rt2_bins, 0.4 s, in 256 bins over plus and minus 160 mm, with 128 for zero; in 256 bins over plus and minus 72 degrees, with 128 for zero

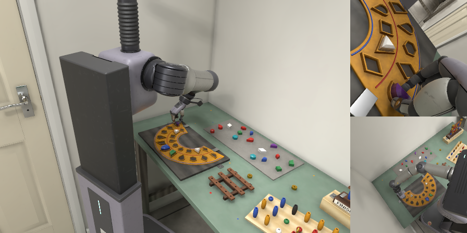R 420 76 794, 4 0 -100, -93 37 -4, 5, tips 14 26 104, 13 51 105, 5 38 53, -9 36 47. Base. Camera -570 -684 1527, 69 54 -49, 62 -78 1

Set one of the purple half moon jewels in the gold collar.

0 128 128 128 128 128 128 223 128 123 129 128 133 129 128 128 128 128 128 128 128 128 128
